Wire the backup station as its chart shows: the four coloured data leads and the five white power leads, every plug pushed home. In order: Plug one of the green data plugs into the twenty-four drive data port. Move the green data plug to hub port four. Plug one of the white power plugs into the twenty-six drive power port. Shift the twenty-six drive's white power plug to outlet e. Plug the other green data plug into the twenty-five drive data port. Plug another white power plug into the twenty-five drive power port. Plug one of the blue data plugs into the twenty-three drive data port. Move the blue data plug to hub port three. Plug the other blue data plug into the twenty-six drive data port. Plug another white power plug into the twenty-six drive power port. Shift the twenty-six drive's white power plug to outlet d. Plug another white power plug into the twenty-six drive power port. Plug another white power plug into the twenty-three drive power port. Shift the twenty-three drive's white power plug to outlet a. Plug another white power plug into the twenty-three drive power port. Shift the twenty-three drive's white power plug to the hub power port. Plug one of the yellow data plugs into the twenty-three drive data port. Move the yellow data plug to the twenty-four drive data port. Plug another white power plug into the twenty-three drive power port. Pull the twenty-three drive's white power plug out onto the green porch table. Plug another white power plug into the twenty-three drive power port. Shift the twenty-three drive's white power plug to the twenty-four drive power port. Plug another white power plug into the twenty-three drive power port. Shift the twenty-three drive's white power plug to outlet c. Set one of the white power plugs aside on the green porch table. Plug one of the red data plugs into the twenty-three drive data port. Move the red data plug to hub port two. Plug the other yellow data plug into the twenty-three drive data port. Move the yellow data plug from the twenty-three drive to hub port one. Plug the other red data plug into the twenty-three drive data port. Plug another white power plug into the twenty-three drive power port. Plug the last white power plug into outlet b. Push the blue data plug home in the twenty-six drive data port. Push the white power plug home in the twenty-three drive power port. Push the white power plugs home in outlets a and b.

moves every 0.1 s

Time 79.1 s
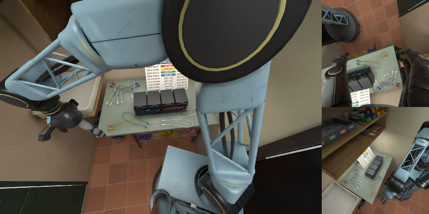C557 R409625301500600500404500528152t500408676i530590678m500590678r470590678e516514290

hold
B500500497
B500500490
B499500480
R501500501 B499500470
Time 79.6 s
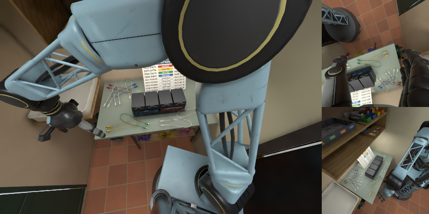C557 R409625301500600500404500528152t500408676i530590678m500590678r470590678e515514290

R501500501 B498500461
B498500452
R501500501 B498500443
B498500436
B497500430
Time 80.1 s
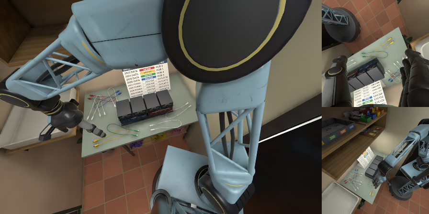C557 R409625302500600500404500528152t500408676i530590678m500590678r470590678e516514290

R501499500 B497500426
R501499500 B497500422
B497500420
B496500419
B497500419
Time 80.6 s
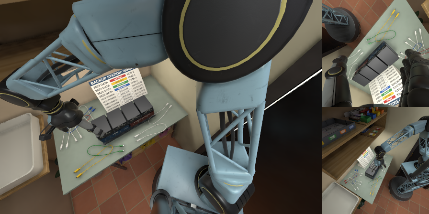C557 R409625302500600500404500528152t500408676i530590678m500590678r470590678e514514289

B497500421
B497500425
B497500430
B497500435
B498500442
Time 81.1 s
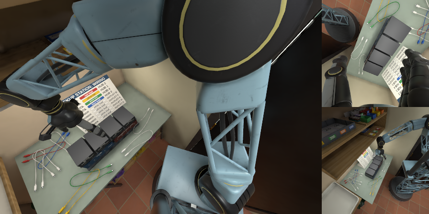C557 R409625302500600500404500528152t500408676i530590678m500590678r470590678e515514289

B498500450
R500500499 B498500459
B498500468
R499500498 B499500478
B500500489
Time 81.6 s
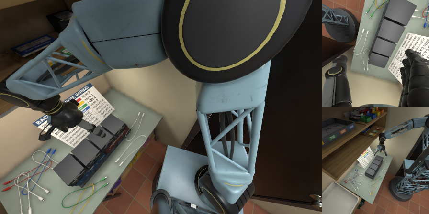C557 R409625302500600500404500528152t500408676i530590678m500590678r470590678e515514290

B495500497
R500499499 B482500500
B466500500
B455500500
B453500500
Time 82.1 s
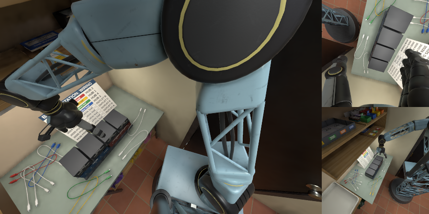C557 R409625301500600500404500528152t500408676i530590678m500590678r470590678e516514290

B460500499
B475500499
B491500502
B499500508
B500500517
